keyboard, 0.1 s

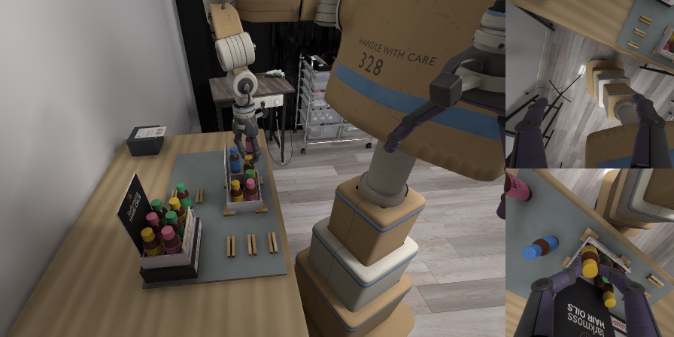R -35 458 621, 1 100 0, 63 -1 -77, 18, tips 0 -17 146, 0 17 146. L 233 216 248, 0 100 0, -47 0 88, 126, tips 0 75 146, 0 -74 147. Base. Camera 591, -3 63 78, 100 4 0

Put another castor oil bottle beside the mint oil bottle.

R> d1 f6 w1 x14
